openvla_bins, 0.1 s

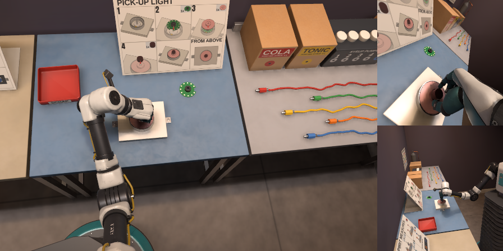R -171 -40 1076, -13 36 93, 96 -20 21, 20, tips 15 23 124, 15 71 126, 6 43 74, -10 40 66, -21 40 59. Base. Camera 1075, 12 -36 -92

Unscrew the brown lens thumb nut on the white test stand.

128 128 128 128 128 128 51 128 128 128 128 128 128 128 128 128 128 128 128 128 128 128 128 128 128
